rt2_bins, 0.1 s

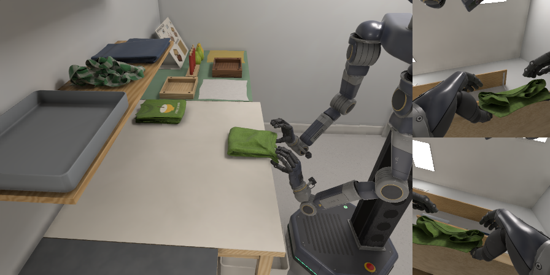R 411 -92 806, 87 46 16, -14 -8 99, 62, tips 15 11 124, 21 87 126, 4 88 125, -13 86 122, -28 88 109. L 413 66 801, 83 -50 24, 21 -12 -97, 64, tips 15 -9 125, 21 -88 125, 4 -89 125, -12 -90 122, -28 -92 108. Base. Camera 597 948 1505, 9 -81 -57, -99 -10 -2

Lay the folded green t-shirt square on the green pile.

0 128 128 129 128 129 128 87 128 128 128 128 128 128 128 127 128 128 128 128 128 128 128 127 127 129 129 130 129 103 128 122 128 128 131 128 128 130 128 128 131 128 128 131 128 128 128 128
